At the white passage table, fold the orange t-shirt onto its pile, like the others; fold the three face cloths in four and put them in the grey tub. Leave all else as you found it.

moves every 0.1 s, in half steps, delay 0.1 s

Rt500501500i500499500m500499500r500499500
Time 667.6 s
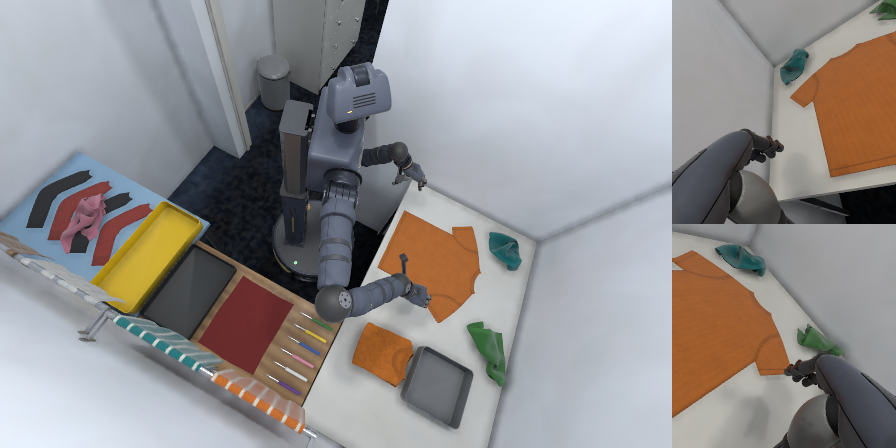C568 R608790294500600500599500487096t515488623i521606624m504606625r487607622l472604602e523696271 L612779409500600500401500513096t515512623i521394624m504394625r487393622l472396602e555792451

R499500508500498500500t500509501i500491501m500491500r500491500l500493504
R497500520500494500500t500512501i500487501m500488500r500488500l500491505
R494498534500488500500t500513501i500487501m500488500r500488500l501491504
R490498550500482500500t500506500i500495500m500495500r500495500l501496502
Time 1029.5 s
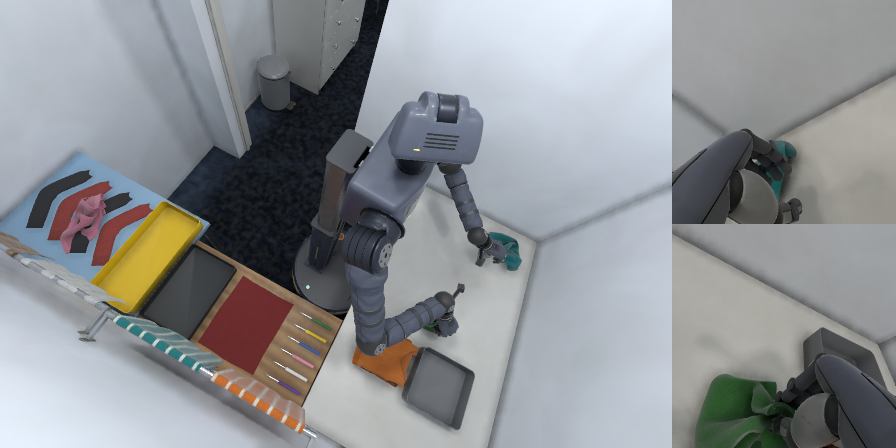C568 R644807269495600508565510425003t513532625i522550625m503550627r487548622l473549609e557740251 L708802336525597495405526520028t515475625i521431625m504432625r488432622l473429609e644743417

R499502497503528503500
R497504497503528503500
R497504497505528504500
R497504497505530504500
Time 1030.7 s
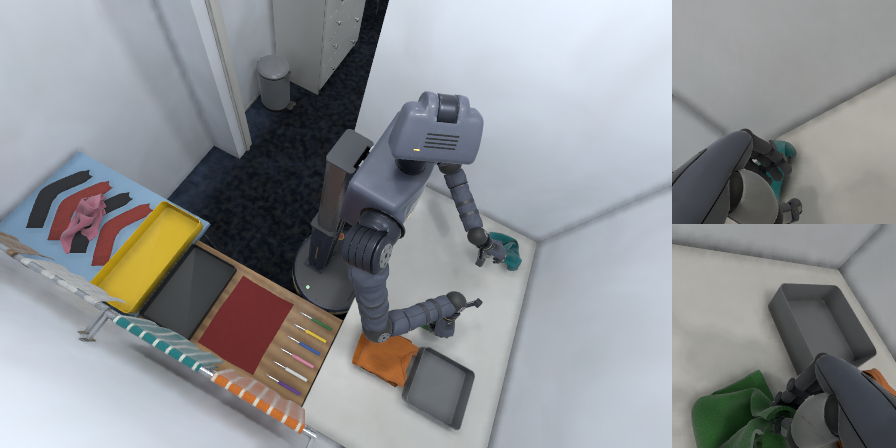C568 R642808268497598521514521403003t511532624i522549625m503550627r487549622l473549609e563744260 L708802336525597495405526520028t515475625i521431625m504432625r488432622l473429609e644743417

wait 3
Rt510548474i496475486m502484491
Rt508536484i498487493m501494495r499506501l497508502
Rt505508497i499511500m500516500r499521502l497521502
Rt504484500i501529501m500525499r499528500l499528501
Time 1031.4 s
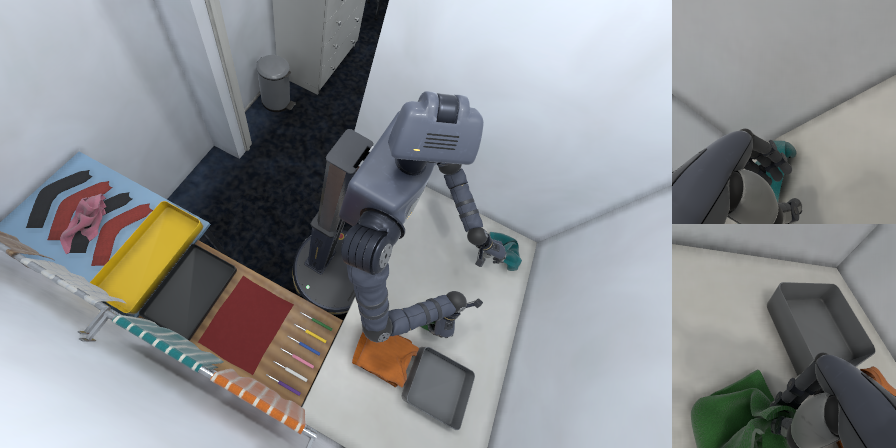C568 R643809268497598521514521403003t511532624i520549625m504551627r487550622l472551609e563744260 L708802336525597495405526520028t515475625i521431625m504432625r488432622l473429609e644743417

Rt505478501i503525500m501521499r501522498
Rt503477500i502522498m501516498l501511499
Rt500491500i500508499m500507499r501505499l502506499
Rt499499500i500502500
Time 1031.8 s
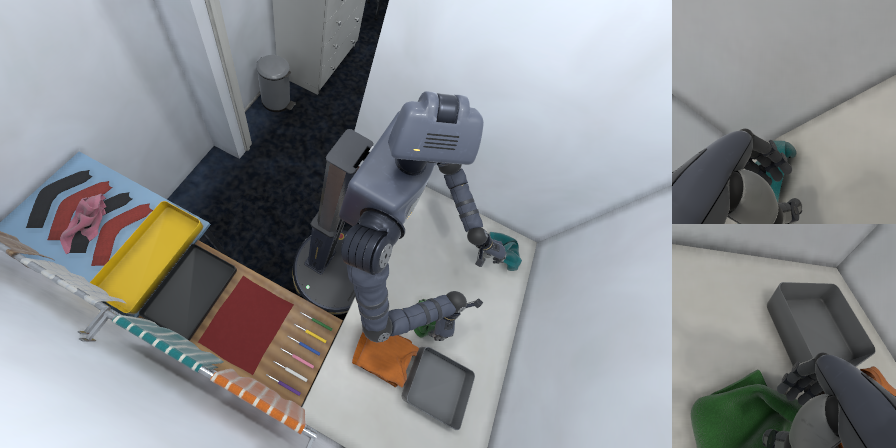C568 R643809268497598521514521403048t516515625i521578625m504577626r487578622l471578610e563744260 L708802336525597495405526520028t515475625i521431625m504432625r488432622l473429609e644743417

Rt499502500l501502499
Ri500498500
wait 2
R498498499
R499490497
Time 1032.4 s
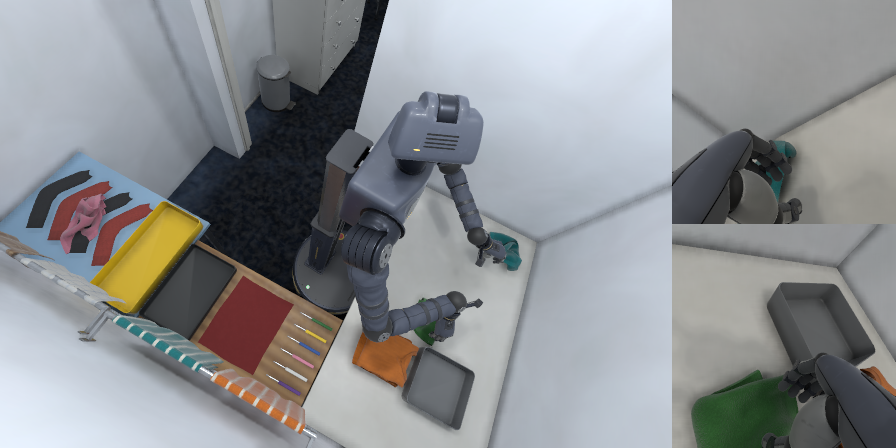C568 R643809268497598521513521403051t515514624i521579625m504580625r487580621l472582609e563744260 L708802336525597495405526520028t515475625i521431625m504432625r488432622l473429609e644743417

R499484497
R499480497
R499482497
R499482497
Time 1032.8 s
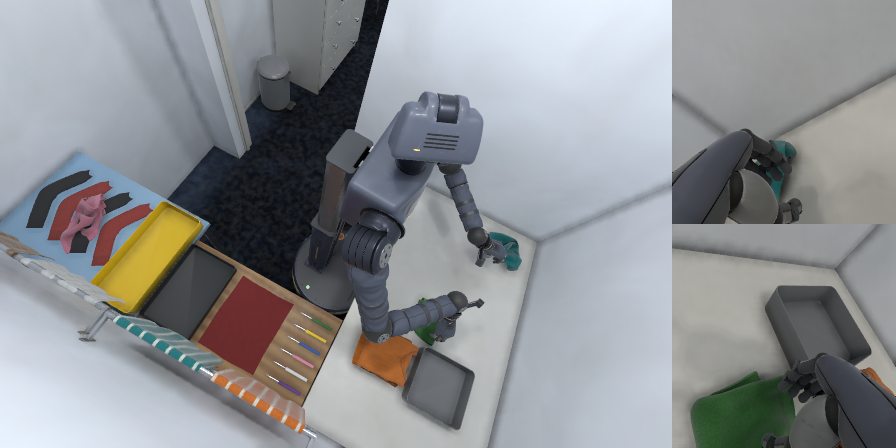C568 R642806267497598521514521403051t515514624i521579625m504580625r487580621l472582609e562744259 L708802336525597495405526520028t515475625i521431625m504432625r488432622l473429609e644743417

R499480497
R499480497
R498482499
R498482499
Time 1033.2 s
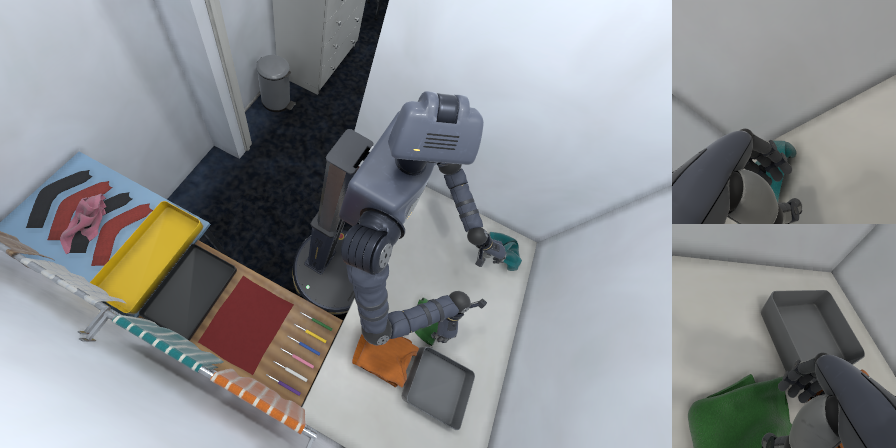C568 R642801267497598521513521403051t515514624i521579625m504580625r487580621l472582609e562743258 L708802336525597495405526520028t515475625i521431625m504432625r488432622l473429609e644743417

R499482497
hold
hold
R498500499
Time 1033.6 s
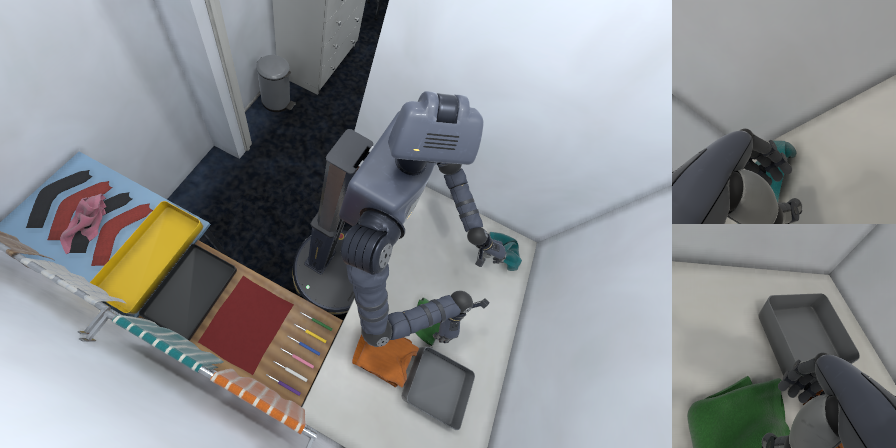C568 R642798266497598521514521403051t515514624i521579625m504580625r487580621l472582609e562743257 L708802336525597495405526520028t515475625i521431625m504432625r488432622l473429609e644743417

hold
R500500500
R500504504
R504508508498500499500
R504512512496500500500
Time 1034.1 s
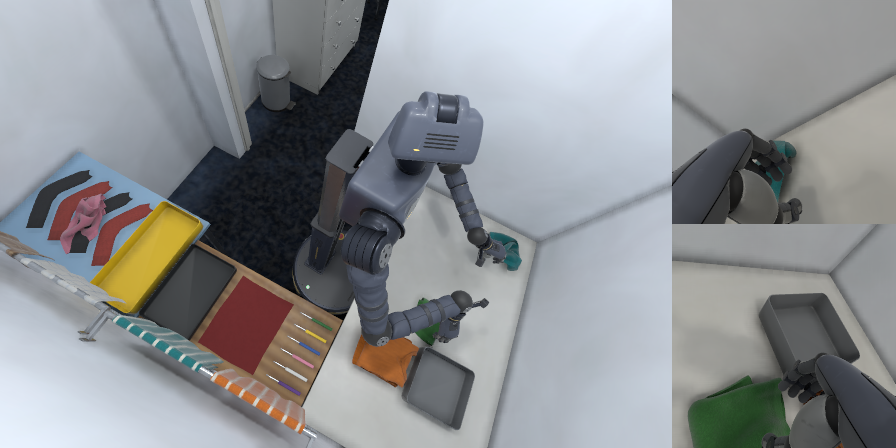C568 R642799267497598520513521403051t515514624i521579625m504580625r487580621l472582609e562743257 L708802336525597495405526520028t515475625i521431625m504432625r488432622l473429609e644743417

R506516517494500500500
R507520522492500499500e514504514
R509524522492500499500
R509526522492500499500
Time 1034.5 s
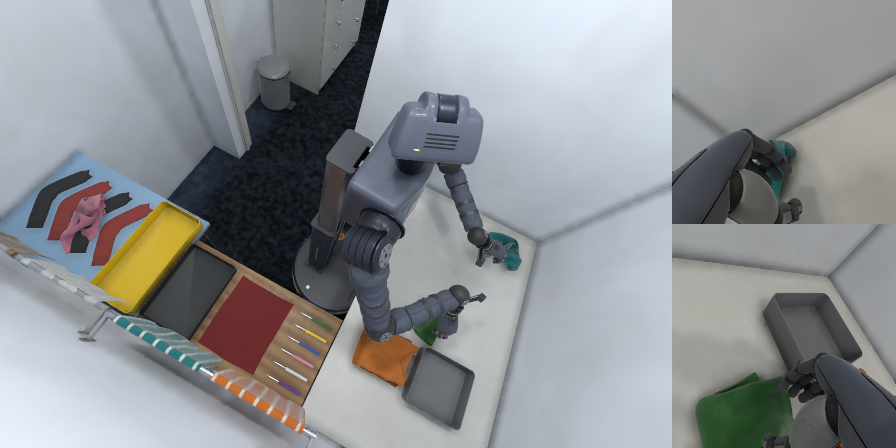C568 R643803270498599515513515402051t515514624i521579625m504580625r487580621l472582609e564744260 L708802336525597495405526520028t515475625i521431625m504432625r488432622l473429609e644743417

R507526522490500498500
R508526520490500498500
R506528519490500498500
R503530514490500498500
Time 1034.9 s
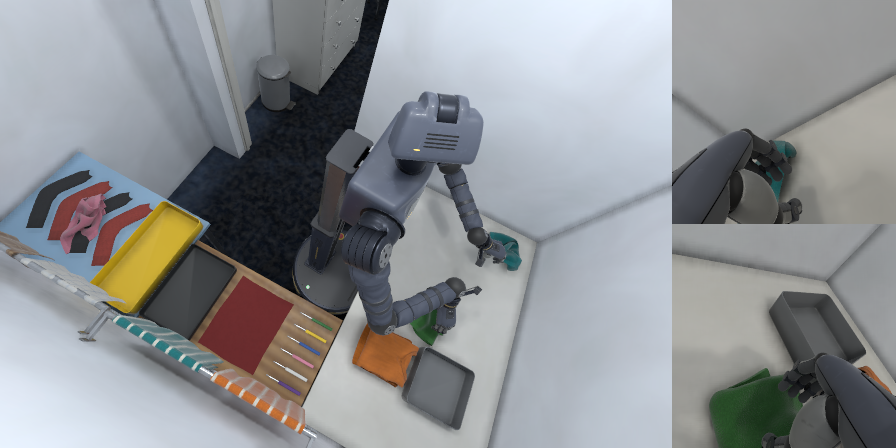C568 R645809275499600508514508401051t515514624i521579625m504580625r487580621l472582609e568746266 L708802336525597495405526520028t515475625i521431625m504432625r488432622l473429609e644743417

R502532511490500498500
R502532507492500499500
R502532507494500498500
R500530504494500498500
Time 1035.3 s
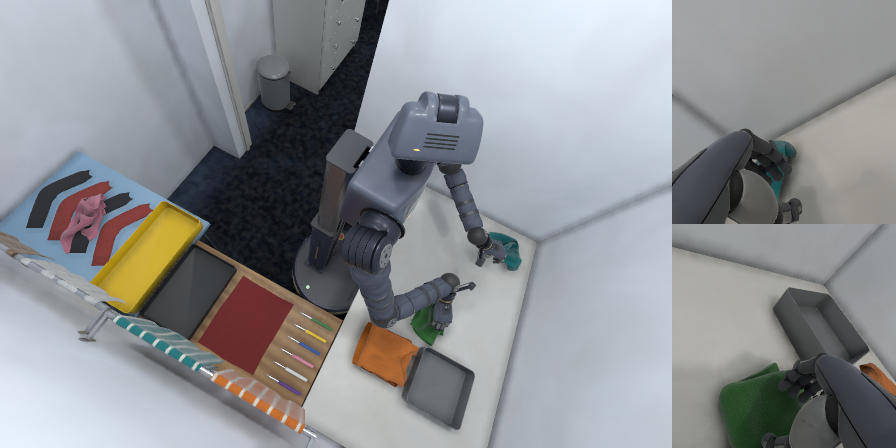C568 R646816277499600501514501401051t515514624i521579625m504580625r487580621l472582609e570747271 L708802336525597495405526520028t515475625i521431625m504432625r488432622l473429609e644743417

R499526504494500498500
R499520502496500499500
R500514500
R500506500498500499500
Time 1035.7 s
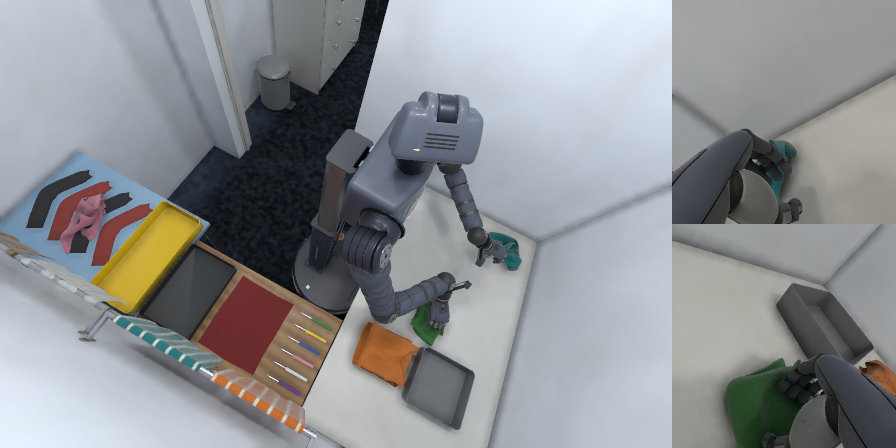C568 R646821277501600498514498401050t515514624i521579625m504580625r487580621l472582609e570748274 L708802336525597495405526520028t515475625i521431625m504432625r488432622l473429609e644743417

Rm500499500
R499504502
Rt500499501
hold
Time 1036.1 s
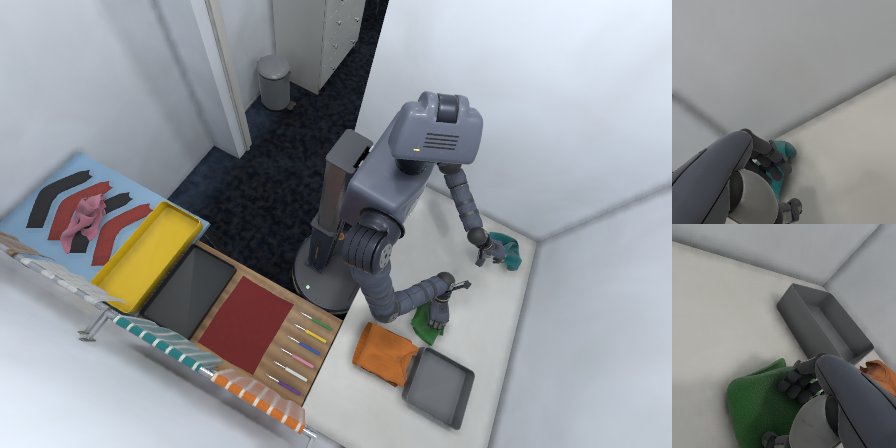C568 R646821277501600497514497401049t515515624i521579625m504579625r487580621l472582609e571748275 L708802336525597495405526520028t515475625i521431625m504432625r488432622l473429609e644743417

hold
Ri499501501m501500501
hold
hold
Rt499498500
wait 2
R500502504t499497499i501500499m500500499
R503502510
R505500517
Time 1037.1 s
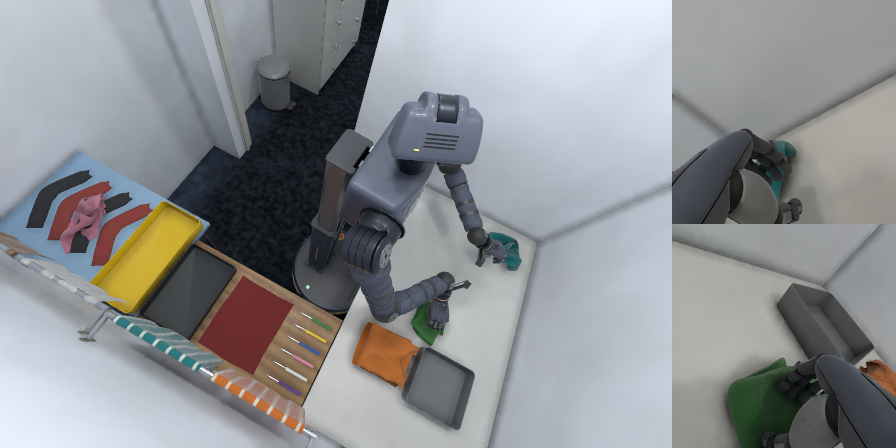C568 R646821277501600497514497401049t515515625i521580626m505579626r487580621l472582609e571749275 L708802336525597495405526520028t515475625i521431625m504432625r488432622l473429609e644743417

R505500521m499500500
R507502526e515498512
R510500529
R511500528m500499500
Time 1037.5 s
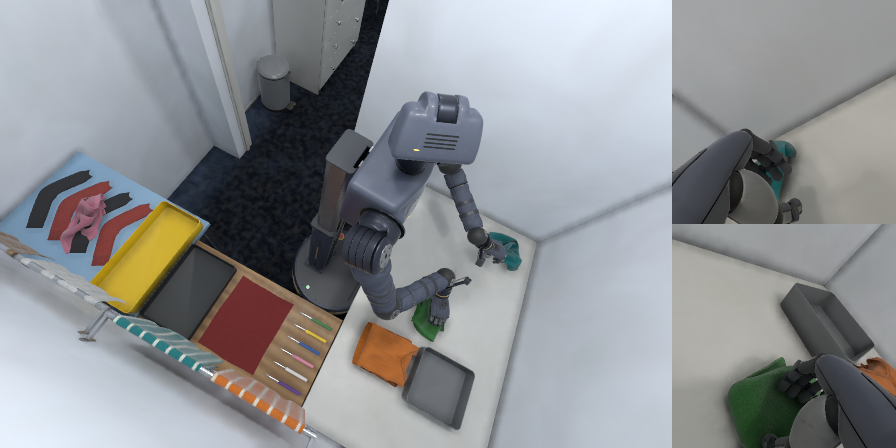C568 R647821282501600497514497401051t514514624i521580625m504580625r487580621l472582609e573749277 L708802336525597495405526520028t515475625i521431625m504432625r488432622l473429609e644743417

R509500529t501499500
R509500529t501499501i500499501
R510500529
R510500529
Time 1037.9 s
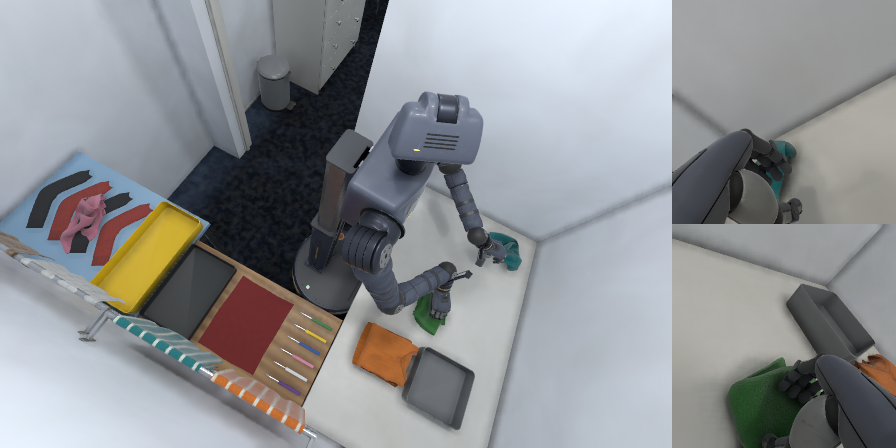C568 R649821288501600497514497401051t514513624i521580625m504580625r487580621l472582609e576749282 L708802336525597495405526520028t515475625i521431625m504432625r488432622l473429609e644743417

R510502529
R509502529t501500500
R509500529i500500499e520492514
R508500524e523490508
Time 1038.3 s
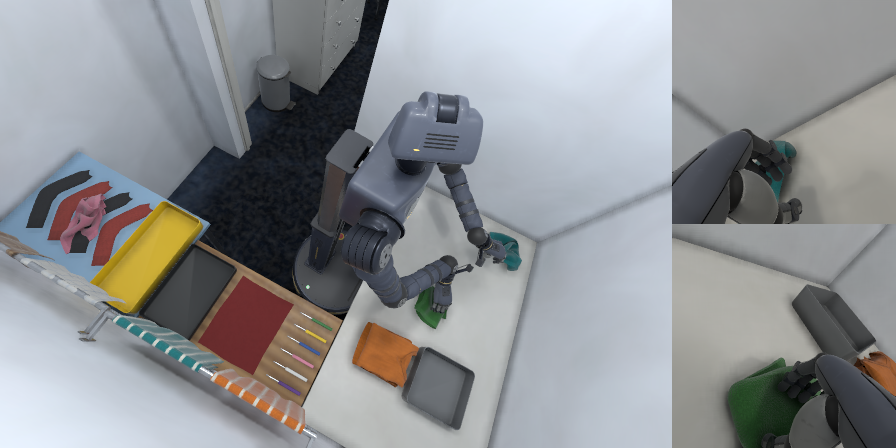C568 R652821294501600497514497401051t515514625i521579626m504579625r487580621l472582609e579748287 L708802336525597495405526520028t515475625i521431625m504432625r488432622l473429609e644743417

R509500521e520490509
R506502517m500499501e515492506
R504500512e512494502
Rt501499500
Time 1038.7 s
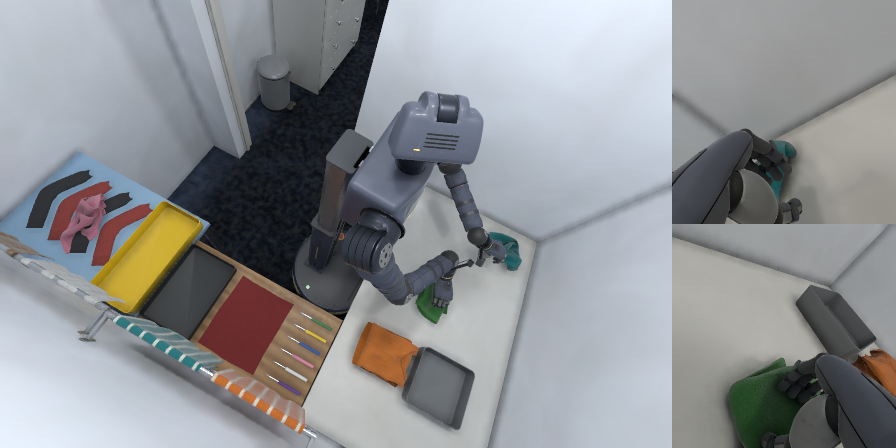C568 R653821299501600497514497401050t515514625i521579625m504579625r487580621l472582609e583746289 L708802336525597495405526520028t515475625i521431625m504432625r488432622l473429609e644743417

hold
hold
hold
R500492500502496501500m501500499
R500482500504492501500e498496476
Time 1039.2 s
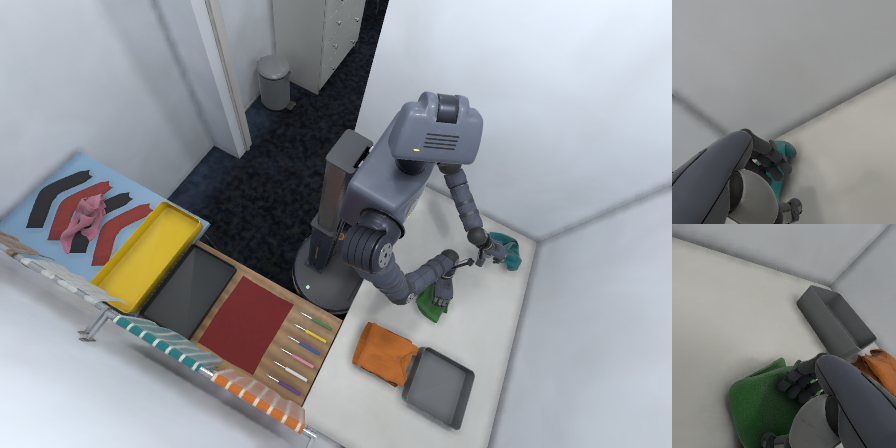C568 R653821300501600497514497401050t515514624i521579625m504579626r487580621l472582609e584746289 L708802336525597495405526520028t515475625i521431625m504432625r488432622l473429609e644743417

R499472497504488501500e497494463
R498462493506484502500t499500500
R498458493508478503500m499500500
R496460492508472503500
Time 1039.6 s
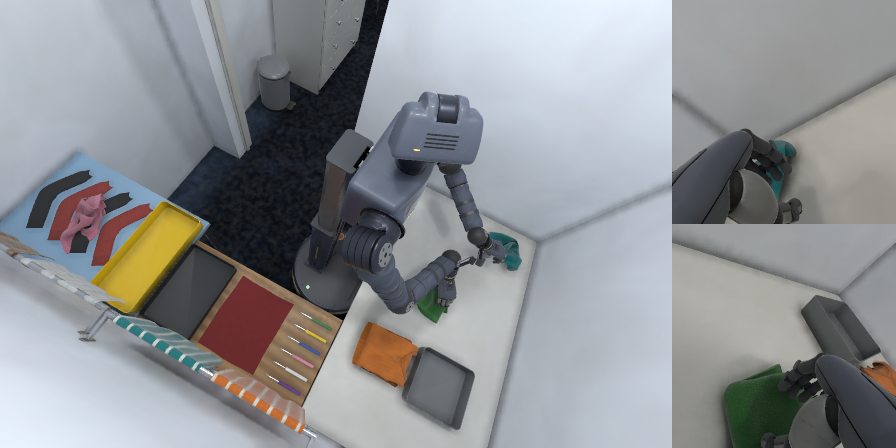C568 R653814300499600501525501403050t515514624i521579625m505579625r487580621l472582609e582745281 L708802336525597495405526520028t515475625i521431625m504432625r488432622l473429609e644743417

R496472492506468502500
R496484492504466501500
R497488490503466503500
R496488488503466503500
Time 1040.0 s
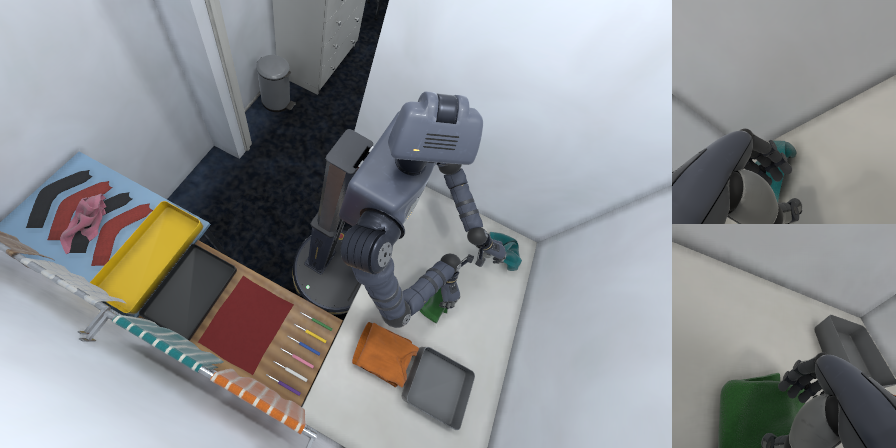C568 R652808298497600504548505412050t515514624i521579625m504579625r487580621l472582609e578744271 L708802336525597494405526520028t515475625i521431625m504432625r488432622l473429609e644743417

R494490487503466503500e489482455
R494490487503468503500e489480455
R494490487503468503500e486480458
R494490487504466501500
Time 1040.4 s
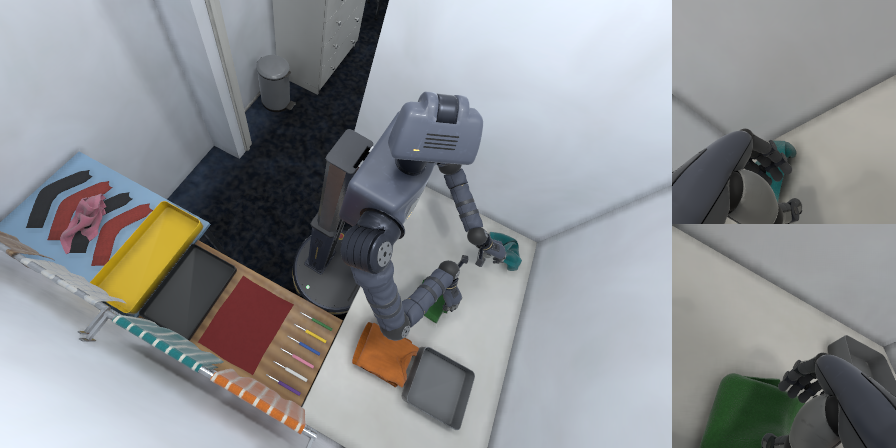C568 R651806295493600505568509427050t515514624i521579625m504579625r487580621l472582609e576740262 L708802336525597495405526520028t515475625i521431625m504432625r488432622l473429609e644743417

R493492485506466502500
R493494485505468504500
R493494485503468503500
R492496486503466503500
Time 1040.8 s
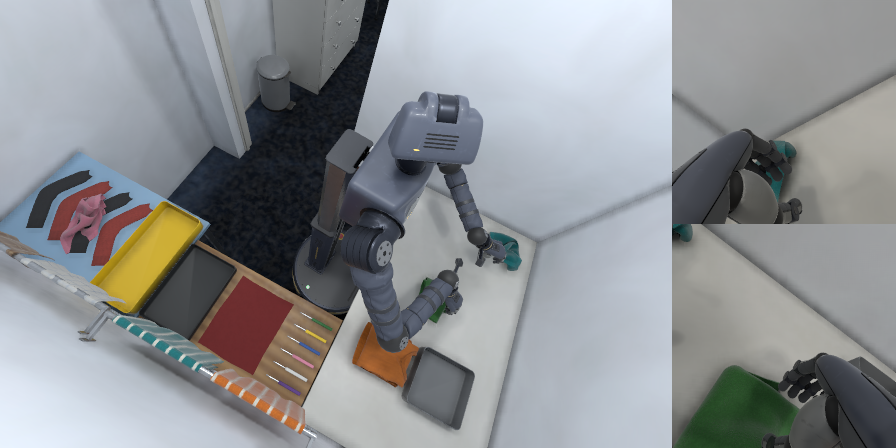C568 R649804292489599506584512448050t515514624i521579625m504579625r487580621l472582609e572736253 L708802336525597495405526520028t515475625i521431625m504432625r488432622l473429609e644743417

R494498487502466501500
R494500487502468501500e494476470
R495500490501468503500
R495498490499466502500
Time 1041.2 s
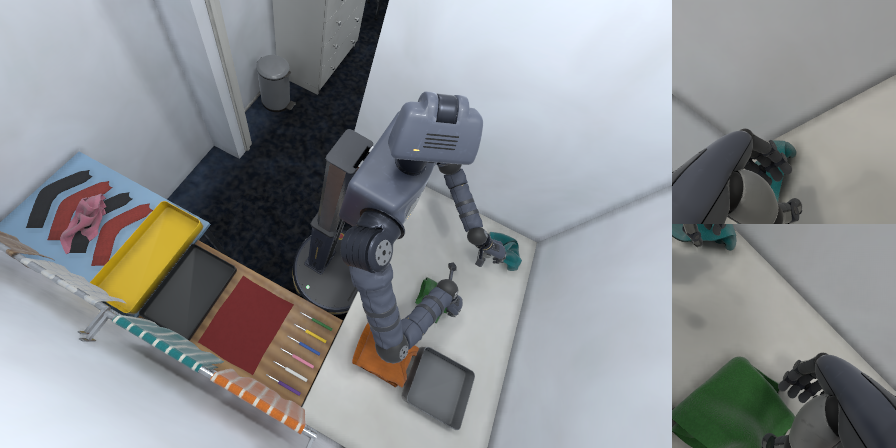C568 R648804289487599504595514471050t515514624i521579625m504579625r487580621l472582609e570731246 L708802336525597495405526520028t515475625i521431625m504432625r488432622l473429609e644743417

R494498487500466500500
R494500487502468501500
R494500487499468502500
R493500489500466500500
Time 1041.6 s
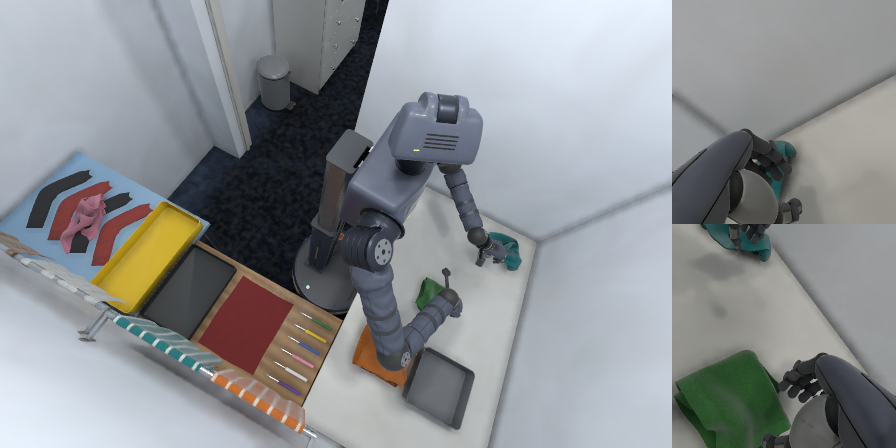C568 R647804286485599500599515496050t515514624i521579625m504579625r487580621l472582609e569726241 L708802336525597495405526520028t515475625i521431625m504432625r488432622l473429609e644743417

R492500488500466500500
R492500486499468502500e507468481
R493500489501466503500
R495500490501466503500
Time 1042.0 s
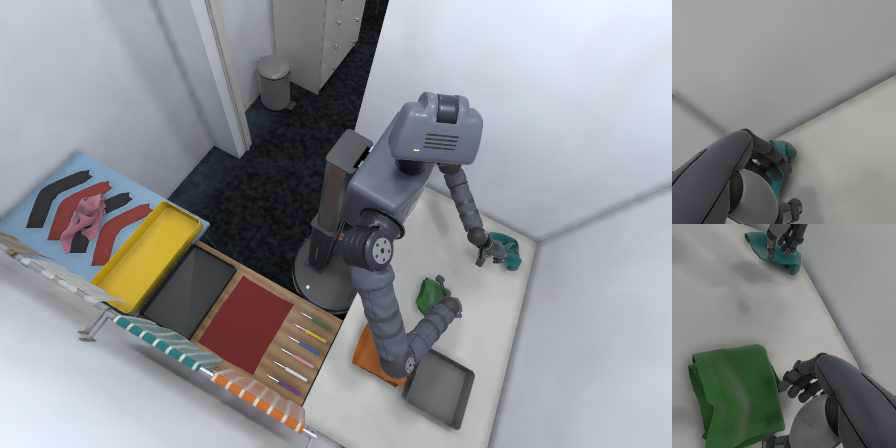C568 R645804284485599496596516522050t515514624i521579625m504579625r487580621l472582609e569720237 L708802336525597495405526520028t515475625i521431625m504432625r488432622l473429609e644743417

R495500490500466500500
R495500490500466500500
R495500492499468502500
R496498494499466502500
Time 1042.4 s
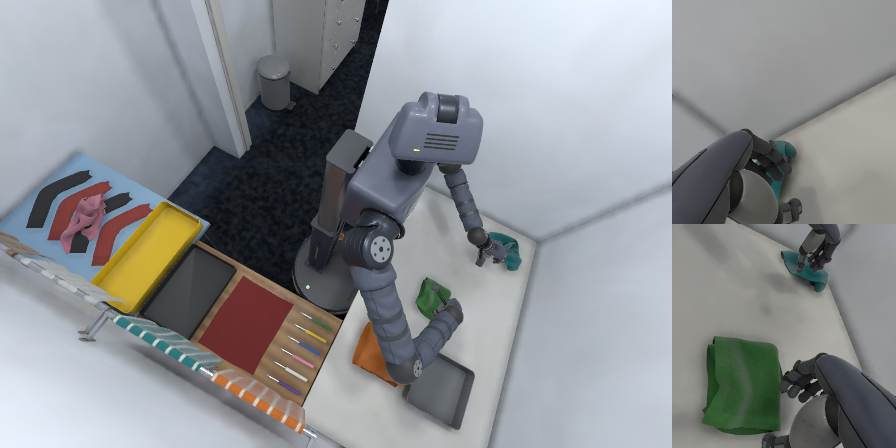C568 R644804281486599492587516546050t515514624i521579625m504579625r487580621l472582609e572714235 L708802336525597495405526520028t515475625i521431625m504432625r488432622l473429609e644743417

R496500494499466502500
R497500497500466500500
R495502496505468498500
R491506497508468495500
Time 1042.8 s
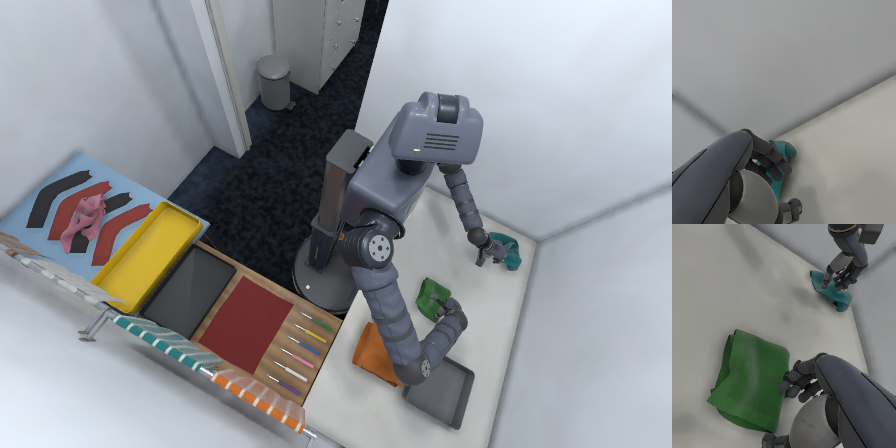C568 R643804280488599489573517567050t515514624i521579625m504579625r487580621l472582609e575710234 L708802336525597495405526520028t515475625i521431625m504432625r488432622l473429609e644743417

R489512496512470492500
R488518498512470490500
R489520500512472490500
R490518503509476493500
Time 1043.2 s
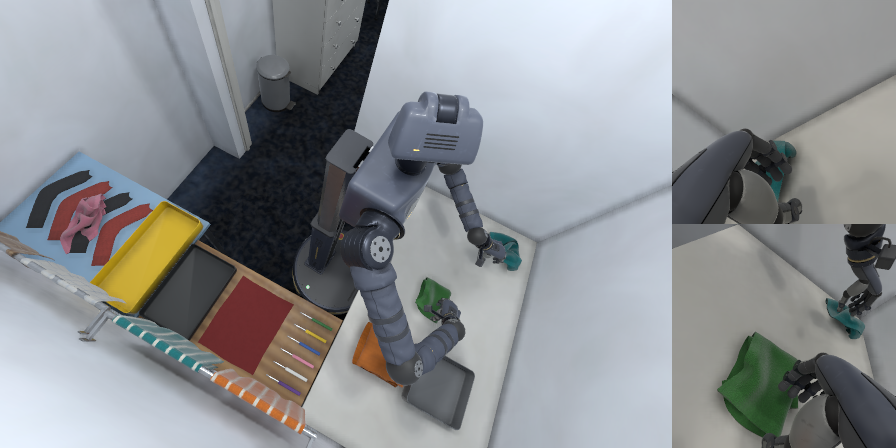C568 R641807280496600495556506583050t515514624i521579625m504579625r487580621l472582609e572713234 L708802335525597495405526520028t515475625i521431625m504432625r488432622l473429609e644743417

R493514502507482494500e493516508
R495510502506488496500
R497506501
R497502501500498500500
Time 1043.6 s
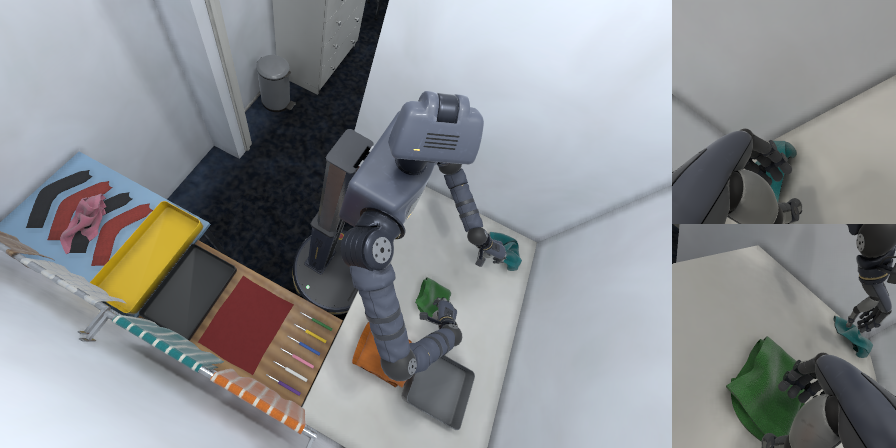C568 R640810280500600501546500589050t515514624i521579625m504579625r487580621l472582609e570718236 L708802336525597495405526520028t515475625i521431625m504432625r488432622l473429609e644743417

hold
hold
R501504498501502498500
R501510498503504497500
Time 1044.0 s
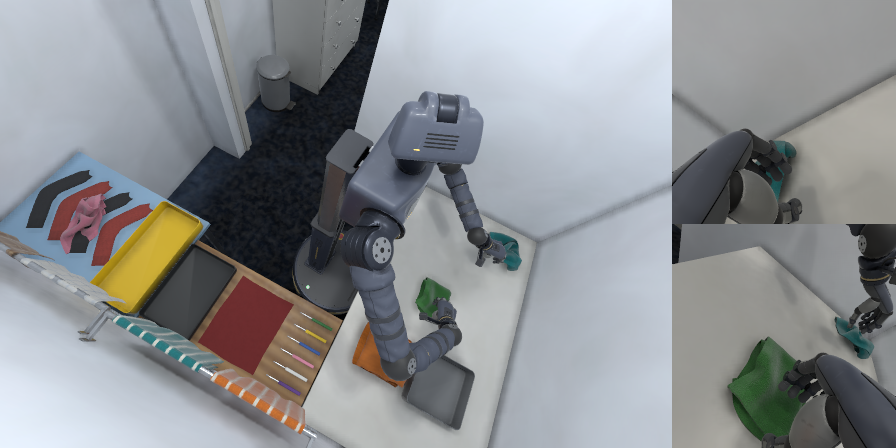C568 R640810280500600500546500589050t515514624i521579625m504579625r487580621l472582609e570718236 L708802336525597495405526520028t515475625i521431625m504432625r488432622l473429609e644743417

R498516499505506498500
R496520499506506496500
R496524499508508495500
R497528497511510493500
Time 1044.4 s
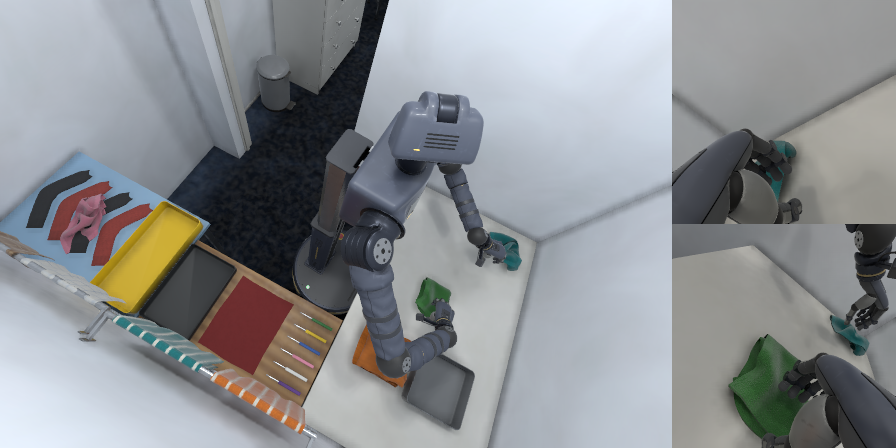C568 R640814280503600505550494587050t515514624i521579625m504579625r487580621l472582609e567722238 L708802336525597495405526520028t515475625i521431625m504432625r488432622l473429609e644743417

R497530497511512493500
R495530496509512493500
R496526499509510493500
R498522499507508494500
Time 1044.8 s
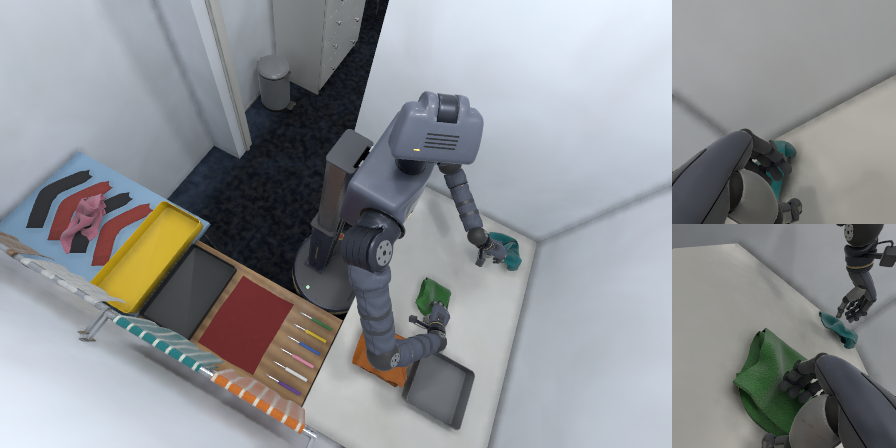C568 R639821280509599512556485581050t515514624i521579625m504579625r487580621l472582609e562729242 L708802336525597495405526520028t515475625i521431625m504432625r488432622l473429609e644743417

R498518499506506496500
R498512499
R498506499501502498500
Ri500500501
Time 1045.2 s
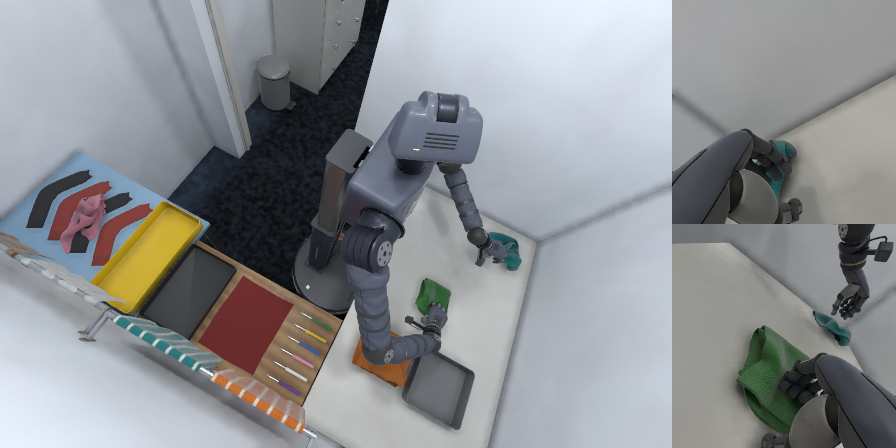C568 R639823280512598516559480578050t515514624i521579625m504579625r487580621l472582609e560733245 L708802336525597494405526520028t515475625i521431625m504432625r488432622l473429609e644743417

R500506500
hold
Rt500504500i500496500m500496500r500496500l500495500
R501506503503500499500t500505500i500494499m500495500r500495500
Ri500494499m500495500r500495500l500495500
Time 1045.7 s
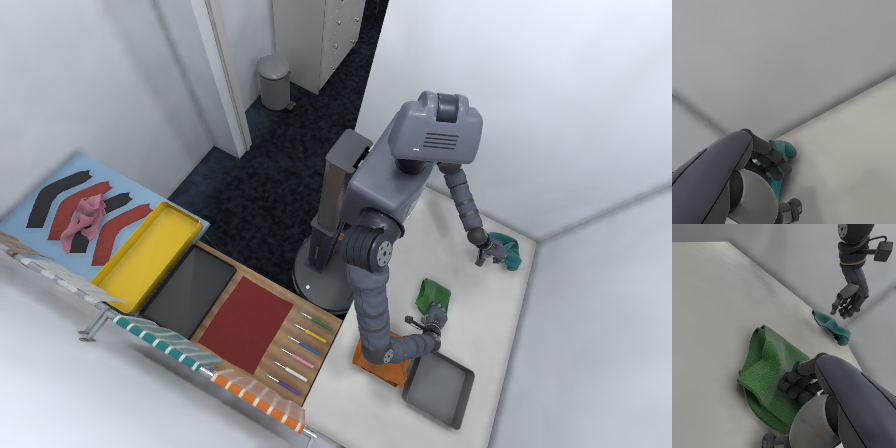C568 R639823279512598515559480578048t515514624i521578626m504577625r487578621l472579609e560733245 L708802336525597494405526520028t515475625i521431625m504432625r488432622l473429609e644743417

R502506507505500498500i500494500m500495500r500495500l500495500
R504506508506500496500t500505500m500495500r500495500l500495500
R502506507506498496500i500496500m500495500r500495500l500495500
R502506507505498498500t500505500i500494500m500495500r500495500l500495500
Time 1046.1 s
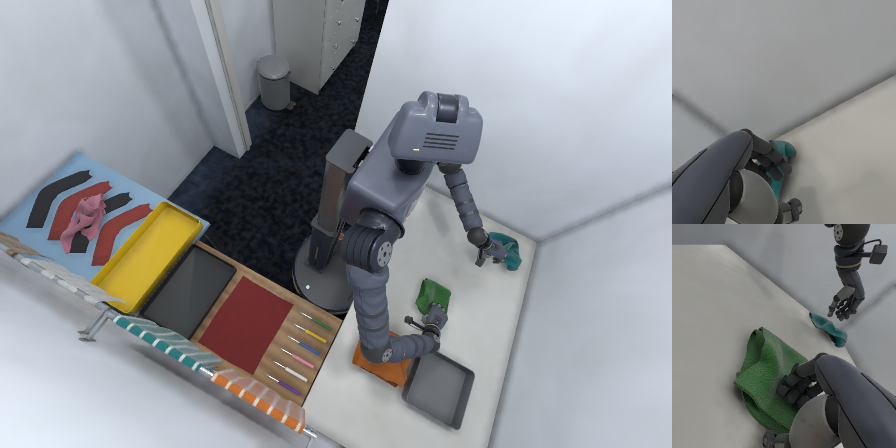C568 R640823280514597518559477577039t515517624i521571626m504571625r487572621l472572609e559734246 L708802336525597494405526520028t515475625i521431625m504432625r488432622l473429609e644743417

R504508508505500498500t500505500m500495500r500495500l500495500
R504506508t500505500i500494500m500495500r500495500l500495500
R502506507t500505500i500494500m500495500r500495500l500495500
R504506508t500505500i500494500m500495500r500495500l500495500
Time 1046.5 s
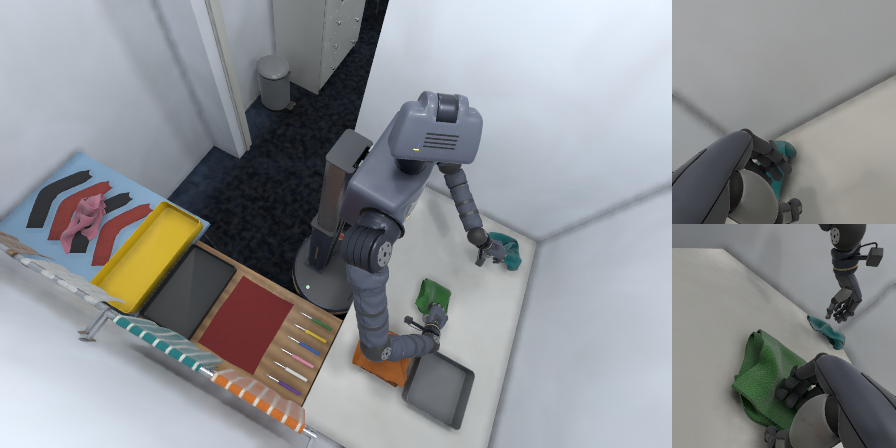C568 R640823281515597520559475577028t515522624i521565626m504564625r487565621l472566609e559735247 L708802336525597494405526520028t515475625i521431625m504432625r488432622l473429609e644743417

R504506508t500505500i500493500m500495500r500495500l500495500
R502506507t500505500i500493499m500495500r500495500l500495500
R502506507t500506500i500492499m500495500r500495500l500495500
R502504505t500506500i500493499m500495500r500495500l500495500
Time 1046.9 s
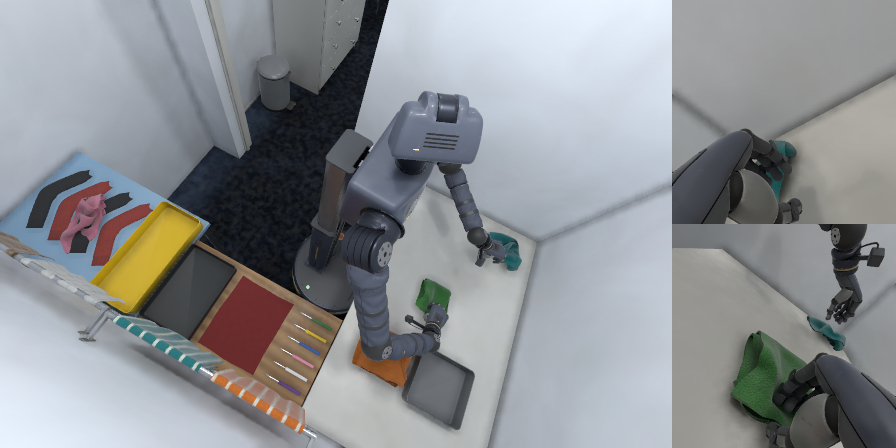C568 R641823282515597521559474577017t515526625i521559626m504558625r487559622l472560609e560736248 L708802336525597494405526520028t515475625i521431625m504432625r488432622l473429609e644743417

R502504505t500506500i499493500m500495500r500495500l500495500
R502504505t500507500i499493500m500495500r500495500l500495500
R502504505t500508499i500492498m500495499r500495500l500495500
R502504505t500507499m500494500r500495500l501495500
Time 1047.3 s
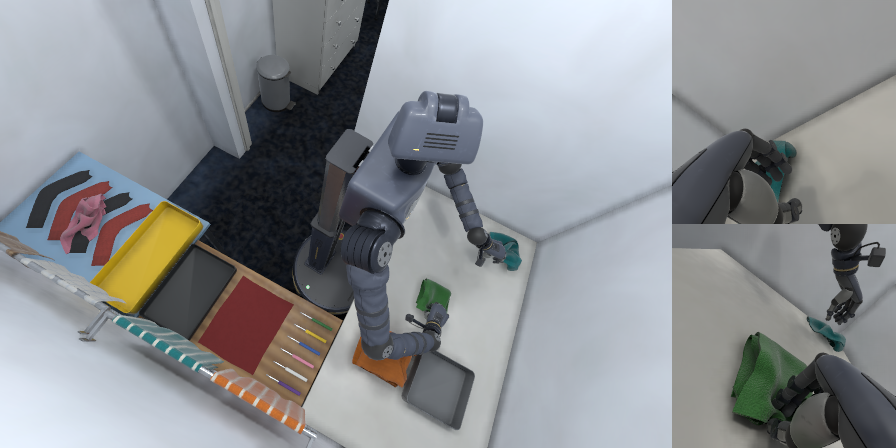C568 R642823283516597521559474577008t515530625i521553626m504553626r487553622l472553609e560736248 L708802336525597495405526520028t515475625i521431625m504432625r488432622l473429609e644743417

Rt500505499i500497499m500499500r500495500
Rt501522493i498489496m501496498
Rt504539482i497480490m501491494l500499500
Rt506548472i497473485m501487492
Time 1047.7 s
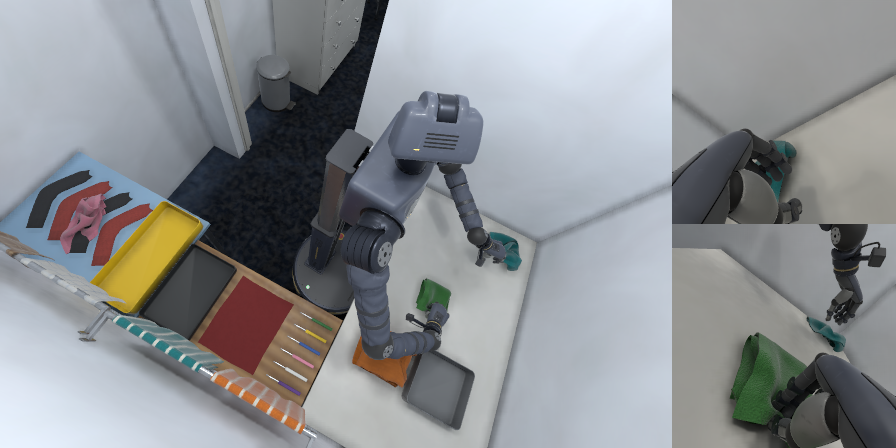C568 R642823284516597521559474577001t515534625i521550626m504550625r487547622l473549609e561736248 L708802336525597495405526520028t515475625i521431625m504432625r488432622l473429609e644743417

hold
hold
hold
hold
R499500502m500486492e505494493
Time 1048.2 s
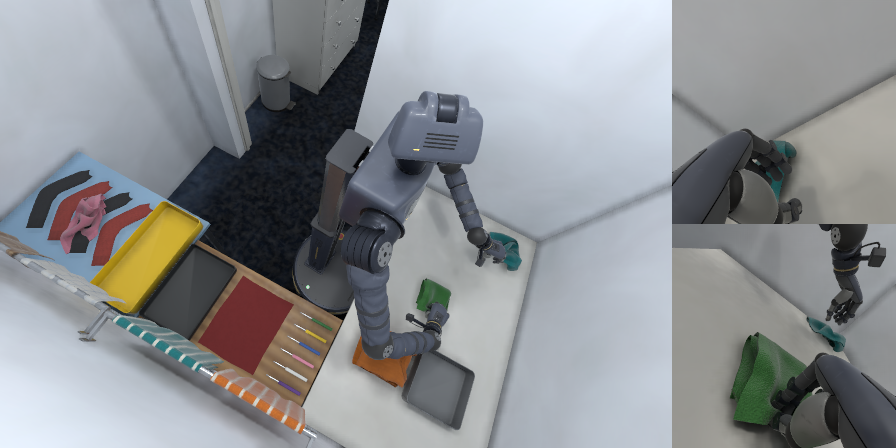C568 R642823284516597521559474577000t516536624i521550626m505551625r487547622l473549609e561736248 L708802336525597495405526520028t515475625i521431625m504432625r488432622l473429609e644743417

R500494504497496501500
R502484505t506546473
R504476506497496501500
R504468508497494501500i496472485m502487493
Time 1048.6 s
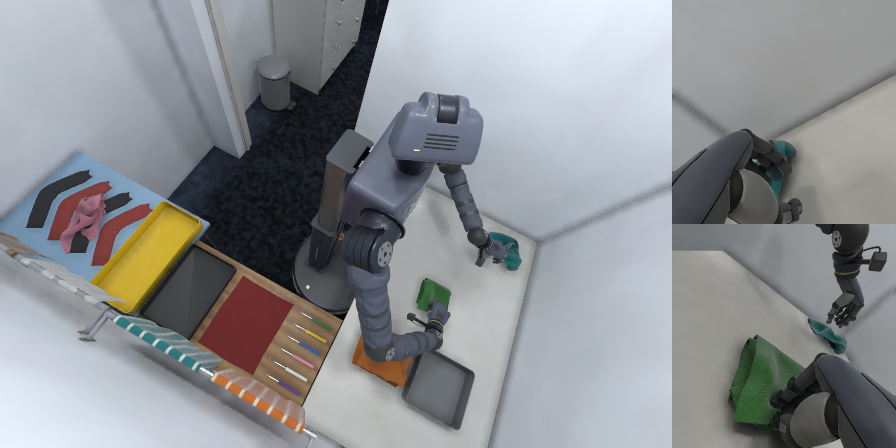C568 R643821284515597520557475578000t516537624i521551626m503549625r487547622l473549609e561734246 L708802335525597495405526520028t515475625i521431625m504432625r488432622l473429609e644743417

R504466508497494503500
R504468506497496503500m502487493
R504472506497496503500
R504480506499496502500
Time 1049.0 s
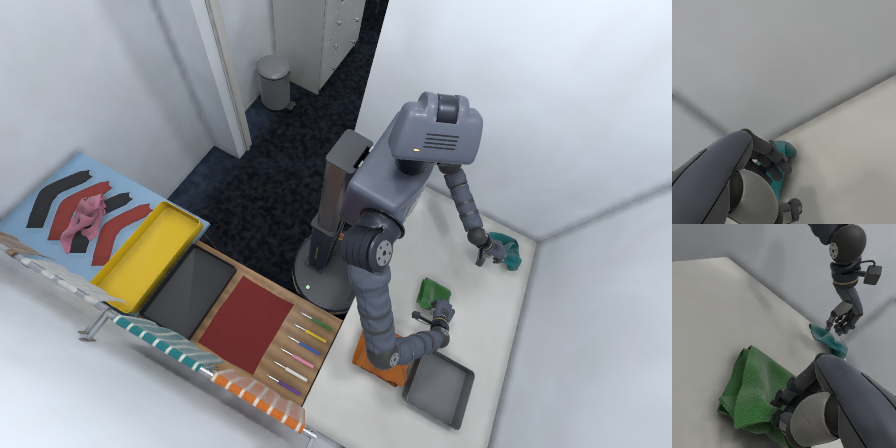C568 R643814286512598518555478581000t517538624i522552626m504548625r487547622l473549609e563730242 L708802336525597495405526520028t515475625i521431625m504432625r488432622l473429609e644743417

R503486503
R499492502500498500500
hold
hold
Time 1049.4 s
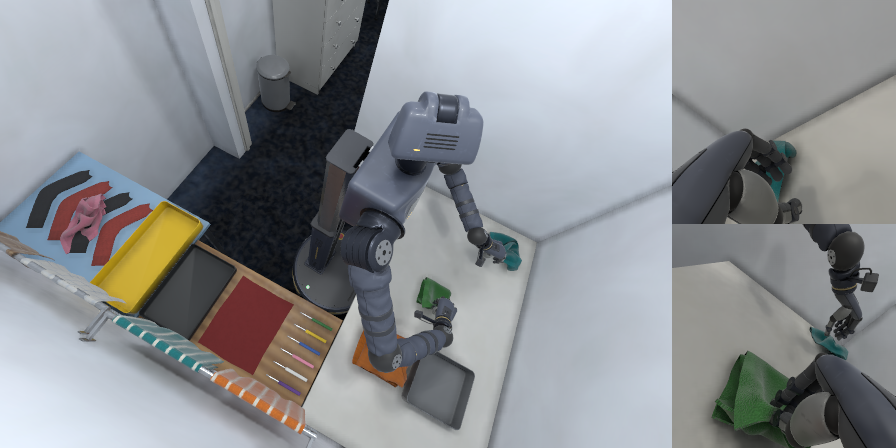C568 R644811286511598518553479582000t517538624i522552626m504548625r487547622l473549609e563727241 L708802336525597495405526520028t515475625i521431625m504432625r488432622l473429609e644743417

hold
R503496503497500501500
R504490506
R507484511497498501500
R507480515497496503500
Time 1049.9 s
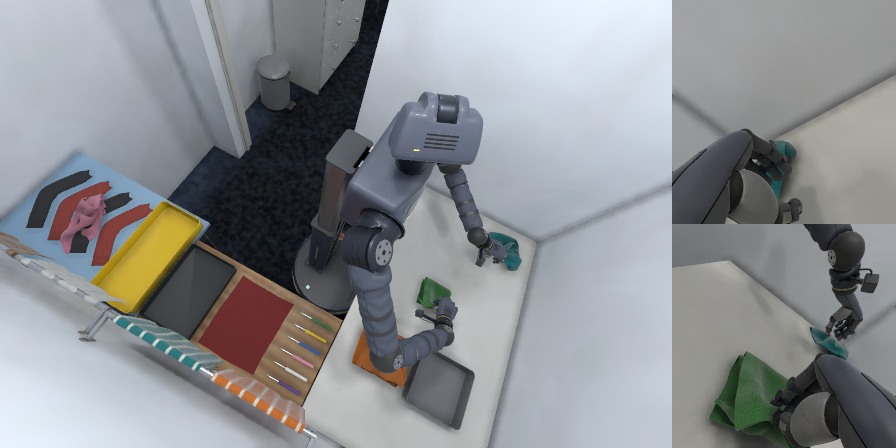C568 R644810287511598517553480582000t517538624i522552626m504548625r487547622l473549609e564726240 L708802336525597495405526520028t515475625i521431625m504432625r488432622l473429609e644743417

R512474519494496504500e527472491
R513474522494496504500e531468490
R515472523494496504500
R513474524494496504500
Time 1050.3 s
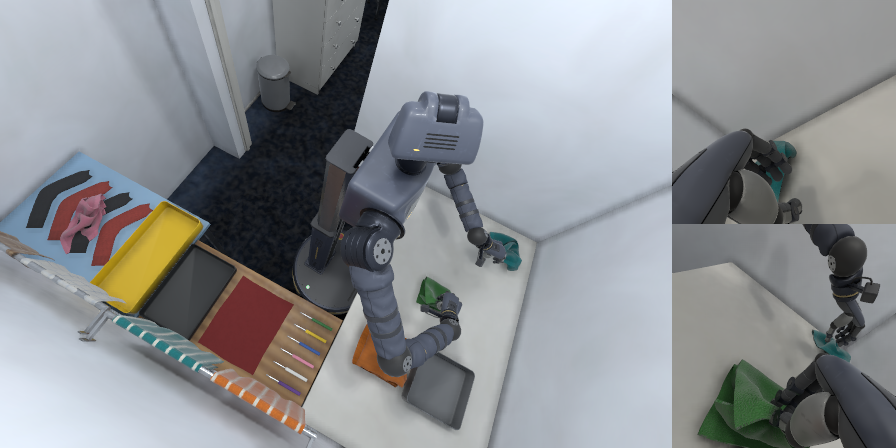C568 R646805291508599514552484584000t517538624i522552626m504548625r487547622l473549609e569721238 L708802335525597495405526520028t515475625i521431625m504432625r488432622l473429609e644743417

R514474526492496504500
R514478526492496504500
R515480529494494504500
R515480529495494502500i495471484
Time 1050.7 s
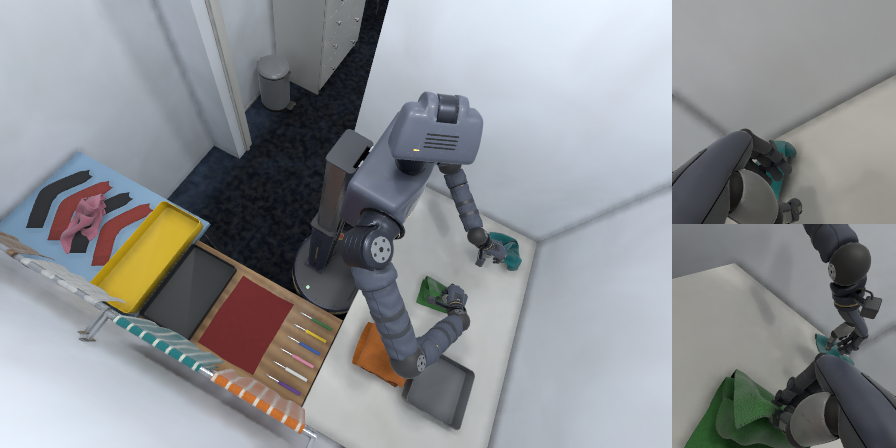C568 R649800296505600508549490586000t517538624i522552626m504548625r487547622l473549609e577716238 L708802335525597495405526520028t515475625i521431625m504432625r488432622l473429609e644743417

R517480530495496502500
R516484532495496502500
R516484532495496502500e537482516
R516486532495496502500e537482516
